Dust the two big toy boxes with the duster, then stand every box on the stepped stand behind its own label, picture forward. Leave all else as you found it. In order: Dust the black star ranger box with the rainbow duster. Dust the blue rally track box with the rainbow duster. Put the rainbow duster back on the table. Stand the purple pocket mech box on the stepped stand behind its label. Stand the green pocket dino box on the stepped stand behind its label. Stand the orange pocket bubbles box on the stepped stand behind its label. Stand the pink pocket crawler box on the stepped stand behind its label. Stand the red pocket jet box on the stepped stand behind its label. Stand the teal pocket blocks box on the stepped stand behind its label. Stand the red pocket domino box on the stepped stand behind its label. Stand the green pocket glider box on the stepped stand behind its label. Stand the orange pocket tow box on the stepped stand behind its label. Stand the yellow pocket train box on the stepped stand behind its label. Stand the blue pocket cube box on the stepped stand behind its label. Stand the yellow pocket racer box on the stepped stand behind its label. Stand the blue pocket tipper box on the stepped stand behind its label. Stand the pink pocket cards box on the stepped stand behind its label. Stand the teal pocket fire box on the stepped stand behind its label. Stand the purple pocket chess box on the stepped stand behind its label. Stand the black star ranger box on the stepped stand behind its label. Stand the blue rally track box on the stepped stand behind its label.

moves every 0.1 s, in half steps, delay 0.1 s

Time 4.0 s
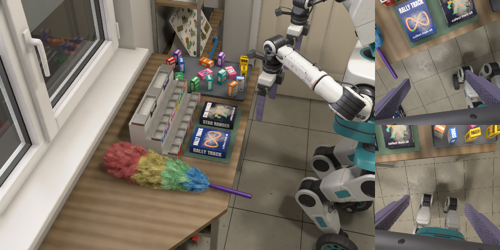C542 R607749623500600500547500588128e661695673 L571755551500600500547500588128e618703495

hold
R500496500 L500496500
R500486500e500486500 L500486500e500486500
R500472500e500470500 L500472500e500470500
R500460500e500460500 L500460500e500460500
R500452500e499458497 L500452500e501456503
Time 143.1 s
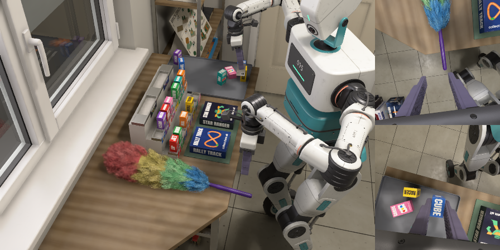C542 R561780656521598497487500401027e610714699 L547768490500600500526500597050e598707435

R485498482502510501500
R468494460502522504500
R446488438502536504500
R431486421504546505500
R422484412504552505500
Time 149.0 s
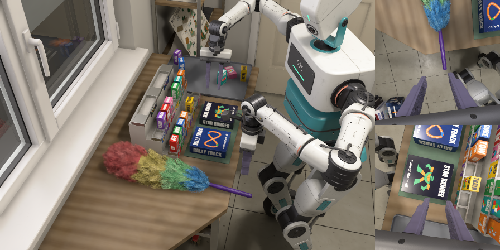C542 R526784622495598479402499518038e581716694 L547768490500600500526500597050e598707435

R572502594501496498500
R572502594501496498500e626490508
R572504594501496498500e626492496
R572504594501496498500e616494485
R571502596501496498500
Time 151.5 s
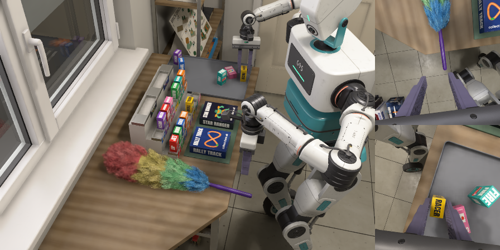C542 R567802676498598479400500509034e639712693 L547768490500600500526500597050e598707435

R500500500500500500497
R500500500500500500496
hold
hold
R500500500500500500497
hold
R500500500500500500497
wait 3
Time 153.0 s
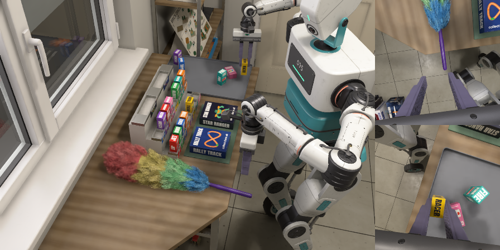C542 R567792676498598480400500509027e641711692 L547768490500600500526500597050e598707435

R501448498
R500472500
hold
hold
hold
hold
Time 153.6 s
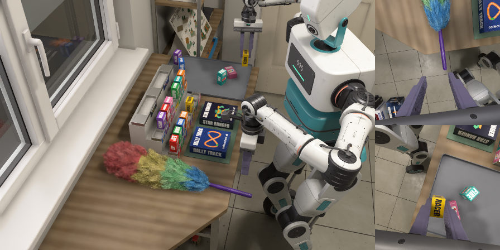C542 R567780676498598479400500509027e643710691 L547768490500600500526500597050e598707435

R483494485
R463486468
R441478451500502500500
R426474437500504500500e416510531
R417470429500506500500
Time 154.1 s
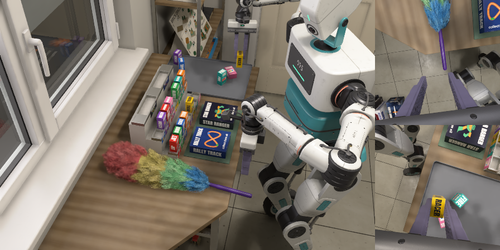C542 R559777670498598479400500510027e635709694 L547768490500600500526500597050e598707435

R413468427500506500500
R412468424500504500500
R412468424499504502500
R413468427499506502500
R413468427499506502500
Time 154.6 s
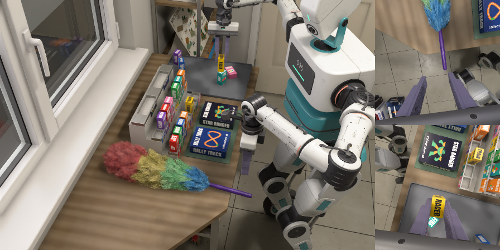C542 R534767648498598480401501515027e603712699 L547768490500600500526500597050e598707435

R412468424499504502500
R412468424499504502500
R412468424500506500500e386500448 Le499500502
R412468424500506500500
R411466426501504503500
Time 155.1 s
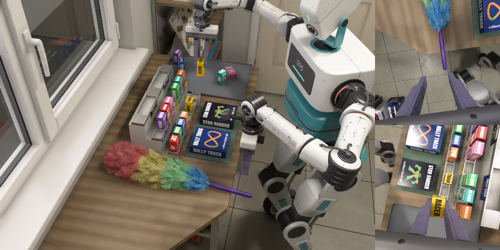C542 R510759627497598480402501520027e569715689 L547768490500600500526500597050e598707435

R414470425501504503500
R414476425501506503500
R415488428499504502500
R428518441499504502500
R447554457
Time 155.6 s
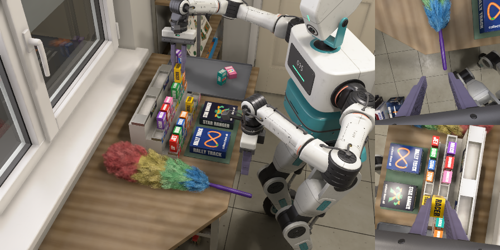C542 R488752608496598480403501524027e545712667 L547768490500600500526500597050e598707435

R470584475
R487596490
R497580501
R501554503
R499526502
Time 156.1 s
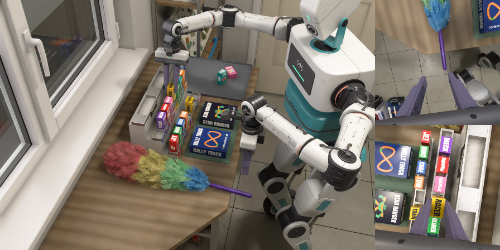C542 R481773602496598480403501525027e541719661 L547768490500600500526500597050e598707435

R500508500
hold
hold
R502508501
R502516501
R500520500
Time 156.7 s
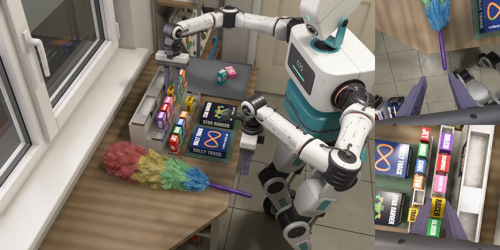C542 R481776602495598480403500525027e542721662 L547768490500600500526500597050e598707435

R500518500
R500516500
R499514502
R499510502
hold
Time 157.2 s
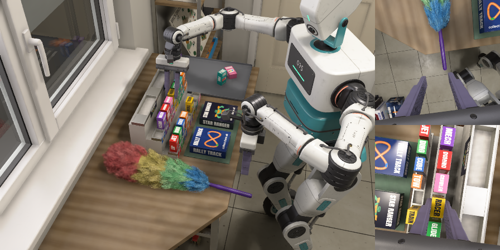C542 R481781602495598480403500525027e542723662 L547768490500600500526500597050e598707435

hold
R500500500500502500511
hold
hold
hold
hold
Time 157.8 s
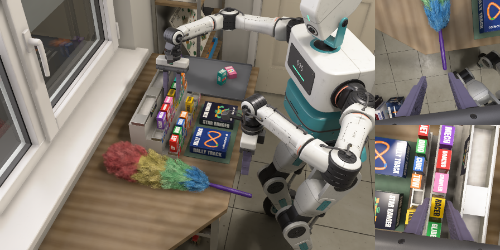C542 R481781602495598480403500526038e542723662 L547768490500600500526500597050e598707435

hold
R500478500
R502454501
R500440507502498501500
R501440522503496499500
R507458555507494500500
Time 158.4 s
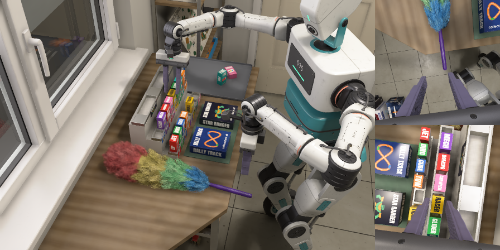C542 R481773603495598480403500525038e542720662 L547768490500600500526500597050e598707435

R510482588512490500500
R511498609513488501500
R512506617516486500500
R512508619516486500500
R511508621516486500500e535492539
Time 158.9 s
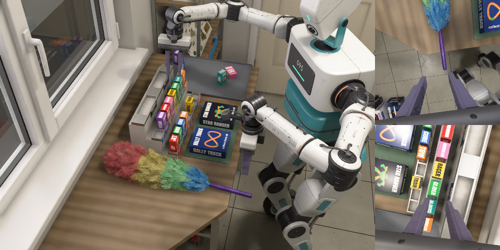C542 R483768626496599490401497515038e549716672 L547768490500600500526500597050e598707435

R513508622517486499500e536490538
R511506621517486499500
R511506621517486499500
R511508621517486499500
R512508619515486498500
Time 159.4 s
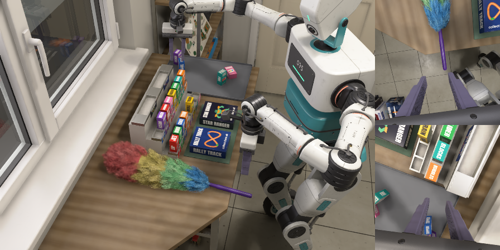C542 R486770660496600505400496501038e559715681 L547768490500600500526500597050e598707435

R512510619515486498500
R512524612515488498500
R510542599515488498500
R506562569510492499500
R502574539505496499500
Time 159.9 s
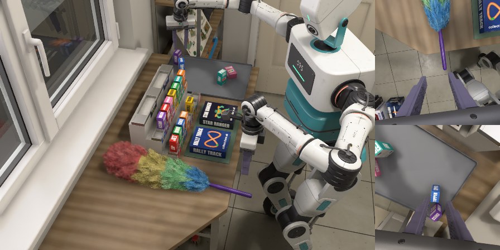C542 R490776691498598518401500488038e566716687 L547768490500600500526500597050e598707435

R502566515
R501548503502500501500
R500526500
R500508500
hold
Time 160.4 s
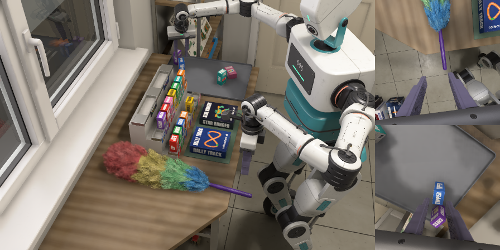C542 R490790696498598521401501487038e566720687 L547768490500600500526500597050e598707435

hold
hold
R500512500500498500496
R500528500
R500540500
R498544499
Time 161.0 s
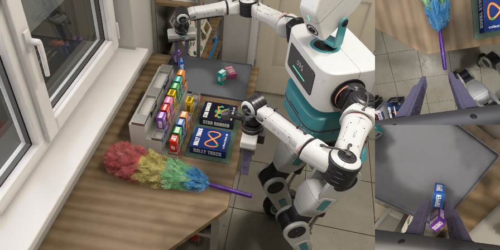C542 R490795696497598521401500486034e566720687 L547768490500600500526500597050e598707435

R498538499
R500528500
R500516500
hold
hold
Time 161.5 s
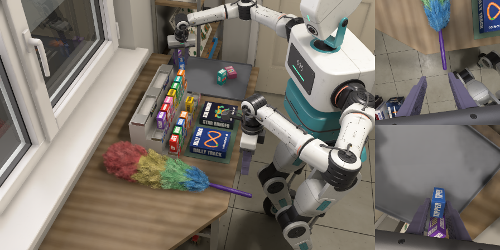C542 R490802696498598521401501486034e565723686 L547768490500600500526500597050e598707435

hold
R500498500500498500497
hold
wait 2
R500500500500500500497
hold
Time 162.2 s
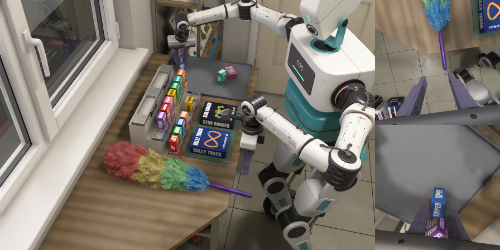C542 R490802696497598521401500485031e566723686 L547768490500600500526500597050e598707435

R500500500500500500497
hold
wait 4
R500476500
R500450500e504482505
R500424500e506474506
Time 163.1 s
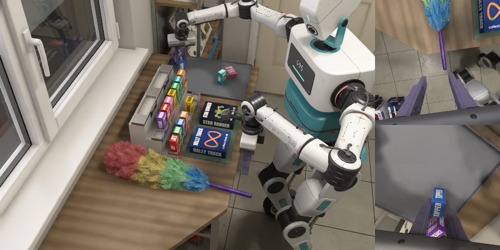C542 R490800696497598521401500485027e566722686 L547768490500600500526500597050e598707435

R500410500
R500422500
R500446500
R502474501
R500492500
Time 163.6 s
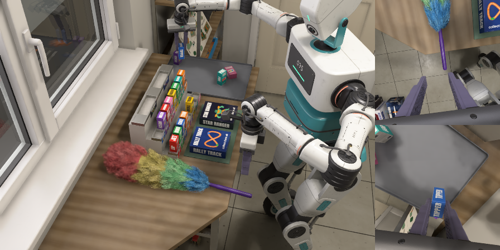C542 R490780696497598521401500485027e567717687 L547768490500600500526500597050e598707435

hold
hold
R500476500
R501450498
R499422490500496500500
R497406477499488497500
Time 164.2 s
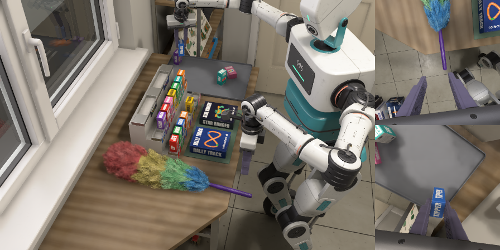C542 R490774696497598520401500485027e566715687 L547768490500600500526500597050e598707435

R491410448497472493500
R487430417495456492500
R482458394493444491500
R481482384493436489500
R481494379492432490500e463488468
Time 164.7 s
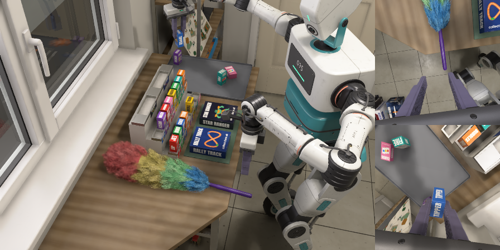C542 R487754679496599516411504455027e560711682 L547768490500600500526500597050e598707435

R480496378491434492500
R481494377491434495500
R481496377491432495500
R481496379493432496500
R481494379492434498500
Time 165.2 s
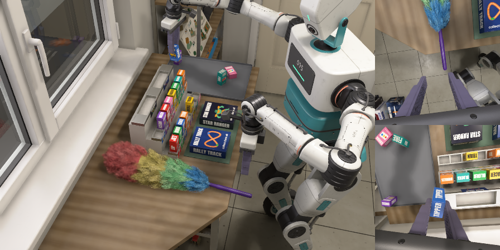C542 R483753649496600508451505413027e549708672 L547768490500600500526500597050e598707435

R481494377491434499500
R480494378491432499500
R481496379492432502500
R481494379491432504500
R481494379492432505500
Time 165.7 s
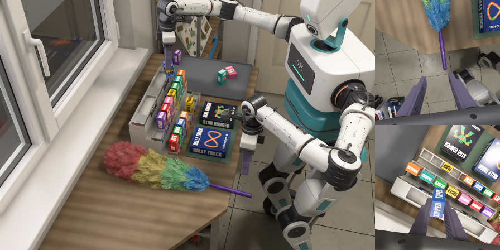C542 R477751611496600497520498402027e538707654 L547768490500600500526500597050e598707435

R480494378491434507500
R480494378492434509500
R480494378492432509500
R481498379494432510500
R480510381493436512500
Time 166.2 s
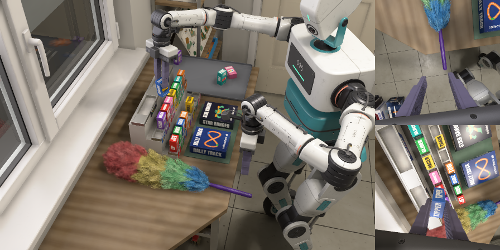C542 R472750578496599487575495434027e532705630 L547768490500600500526500597050e598707435

R483538399493446512500
R487568425495458509500
R491592457497474505500
R496598484498490503500
R499580497
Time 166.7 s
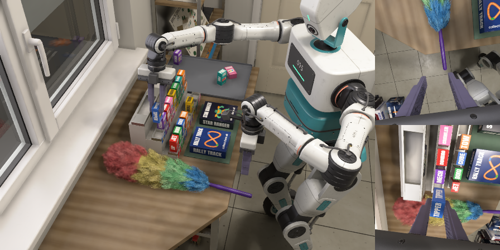C542 R469763554496598481597499474027e531710610 L547768490500600500526500597050e598707435

R500554500499500502500
R500526500
R499508502
hold
hold
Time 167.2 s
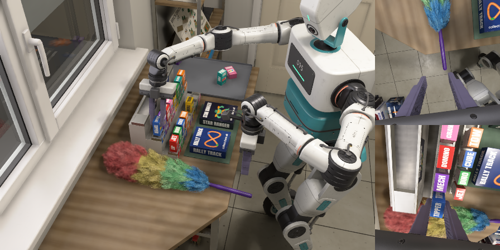C542 R468776553495598480597500475027e531717613 L547768490500600500526500597050e598707435

R500506500
R500514500
R500520500
R500518500
R500518500
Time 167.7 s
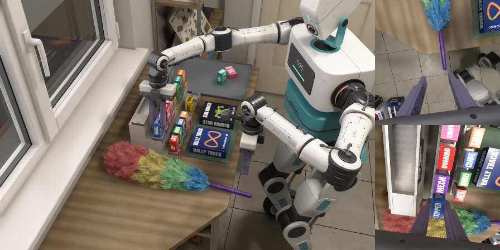C542 R468778554495598480597500475027e531718613 L547768490500600500526500597050e598707435

R500514500
R500508500
hold
hold
R500502500500500500511
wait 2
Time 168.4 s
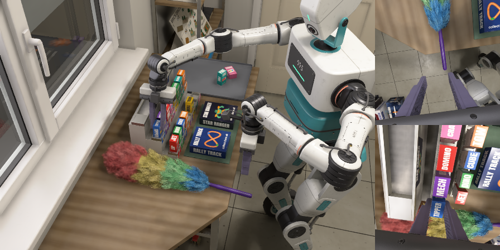C542 R468781554495598480597500475027e531720613 L547768490500600500526500597050e598707435

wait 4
R500500500
hold
hold
R500476500500500500510
R501450503
